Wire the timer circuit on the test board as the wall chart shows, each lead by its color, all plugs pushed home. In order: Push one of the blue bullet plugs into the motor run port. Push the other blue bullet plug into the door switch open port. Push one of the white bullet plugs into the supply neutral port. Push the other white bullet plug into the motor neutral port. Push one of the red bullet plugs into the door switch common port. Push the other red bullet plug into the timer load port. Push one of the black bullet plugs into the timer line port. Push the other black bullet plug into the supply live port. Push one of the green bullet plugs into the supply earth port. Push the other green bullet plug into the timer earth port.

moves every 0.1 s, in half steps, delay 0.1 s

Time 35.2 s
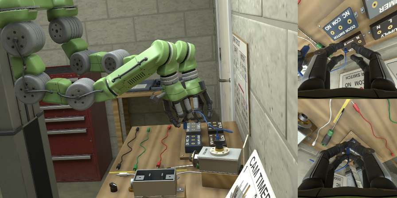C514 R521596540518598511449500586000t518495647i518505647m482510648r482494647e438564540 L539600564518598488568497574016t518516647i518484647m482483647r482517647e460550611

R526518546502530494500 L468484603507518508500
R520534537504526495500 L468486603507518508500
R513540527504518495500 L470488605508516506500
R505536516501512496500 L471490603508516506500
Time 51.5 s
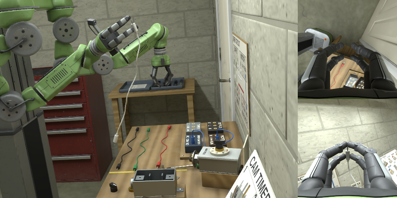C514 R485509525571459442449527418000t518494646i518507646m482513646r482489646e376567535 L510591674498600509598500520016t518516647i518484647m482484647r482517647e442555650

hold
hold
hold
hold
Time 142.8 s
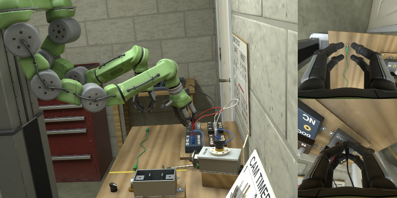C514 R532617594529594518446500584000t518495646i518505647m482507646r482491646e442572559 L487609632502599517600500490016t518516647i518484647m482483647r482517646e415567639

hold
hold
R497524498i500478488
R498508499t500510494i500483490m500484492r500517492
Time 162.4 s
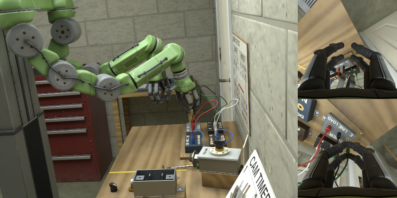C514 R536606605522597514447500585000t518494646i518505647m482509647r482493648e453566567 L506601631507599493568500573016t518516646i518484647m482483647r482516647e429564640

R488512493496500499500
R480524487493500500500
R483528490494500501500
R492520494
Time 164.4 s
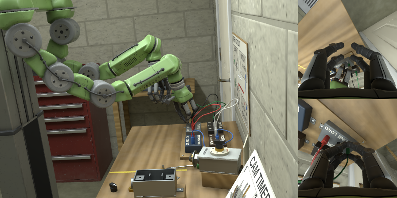C514 R533616603525596512447503585000t518494646i518505647m482509646r482493647e449571566 L506600630508599493568500573016t518516646i518484647m482483647r482516647e429564639

Rt500508497i500488494m500487495r500514494
Rt500505498i500491496m500490497r500511496
R492534497
R495520496t500502498i500496497m500494499r500507497
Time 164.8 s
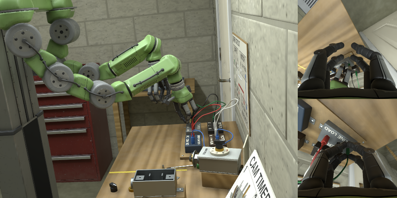C514 R533616603525596512447503585000t518493647i518505647m482509645r482492647e449572566 L506601630508599493568500573016t518516646i518484647m482483647r482516647e429564639

R498506499t500496499i500505499m500502500r500498499
R498500499t500491500i500511500m500507501r500493500
R498496499m500508501r500492500
R496488499m500508502r500491501
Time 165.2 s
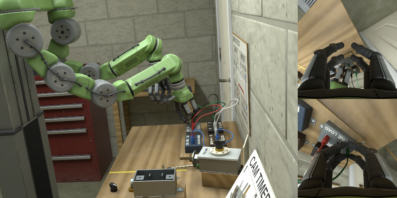C514 R534616603522597511447503585011t518486646i518513646m482513646r482487646e450571567 L507601631507599493568501573016t518516646i518484647m482483647r482516647e429564639

R492476497r500495500
R480450487499502502500m500501500r500499500
R465428477498502503500
R450430460498504506500
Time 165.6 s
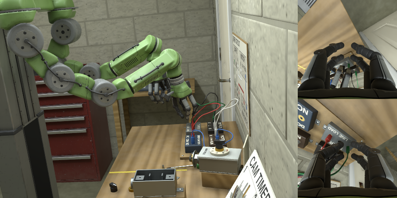C514 R530607601521597510447503585016t518484647i518516647m482517647r482483647e449570566 L506601631507599493568501573016t518516646i518484647m482483647r482516647e429564640

R442448447498504506500
R436468435498504506500
R434484428497504508500
R433494426497504508500
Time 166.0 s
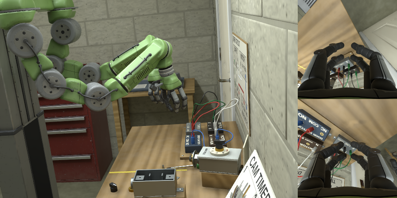C514 R519600590519598508450502586016t518484647i518516647m482517646r482484647e444572562 L506601631507599492568501573016t518516646i518484647m482483647r482516647e429564640

R433500426498502506500
R433502426498502506500
R433504426497504508500
R433504426497504508500
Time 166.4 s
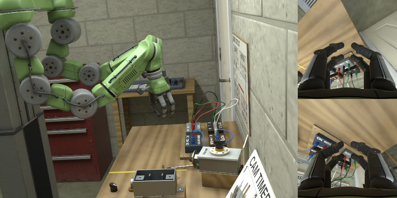C514 R504599573515599507452501588016t518484647i518516647m482517646r482484647e430576552 L506601630507599492568501573016t518516646i518484647m482483647r482516647e429564640

R434506424498502506500
R434506424498502506500
R436504428498504506500
R446504442
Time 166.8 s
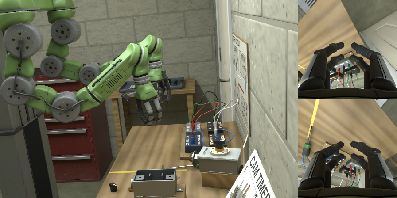C514 R491600558512599506454500589016t518484647i518516647m482517646r482484647e416575546 L506601630507599493568501573016t518516646i518484647m482483647r482516647e429564640

R459502457496502505500
R479502477
hold
R498500499
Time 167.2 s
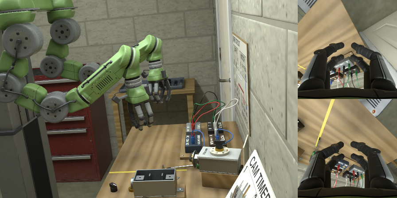C514 R485601552510599505455500589016t518484647i518516647m482517646r482484647e411574544 L506601630507599493568500573016t518516646i518484647m482483647r482516647e429564640

R497500500500500500500
hold
hold
hold
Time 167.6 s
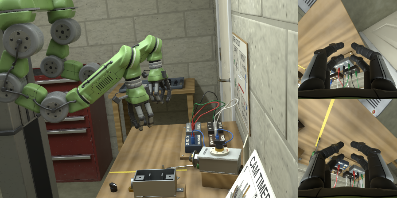C514 R485601552510599504455500589016t518484647i518516647m482517646r482484647e411574544 L506601630507599493568500573016t518516646i518484647m482483647r482516647e429564640

hold
hold
hold
hold
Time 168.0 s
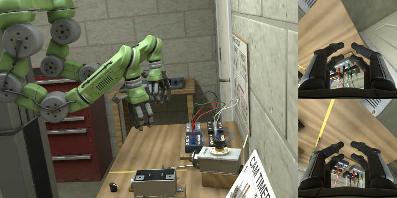C514 R485601552510599504455500589016t518484647i518516647m482517646r482484647e411574544 L506601630507599493568500573016t518516646i518484647m482483647r482516647e429564639

hold
hold
hold
hold
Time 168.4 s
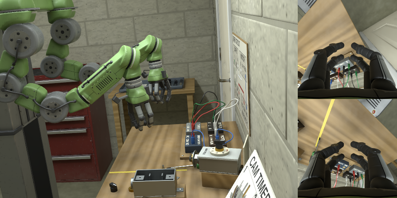C514 R485601552510599504455500589016t518484647i518516647m482517646r482484647e411574544 L506601630507599493568500573016t518516646i518484647m482483647r482516647e429564639

done
